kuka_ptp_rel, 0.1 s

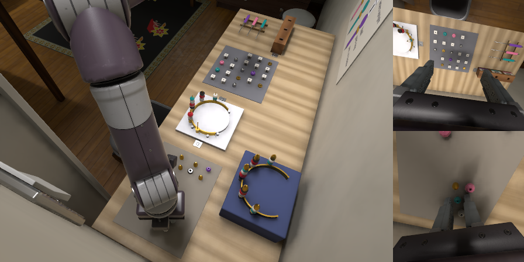R joints 39 62 51 35 0 32 24, 403 -470 798, -1 0 -100, 89 46 -1, 24. L joints -10 23 4 133 1 20 9, 345 136 1062, 0 0 -100, 0 100 0, 94. Torso joints 833. Base. Camera 518 -566 1398, -22 49 -84, 90 44 3

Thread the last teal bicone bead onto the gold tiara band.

R: PTP_REL {A1 0.04, A2 0.08, A3 -0.12, A4 -0.04, A5 0.01, A6 0.15, A7 -0.05}
R: GRIP(8.3)
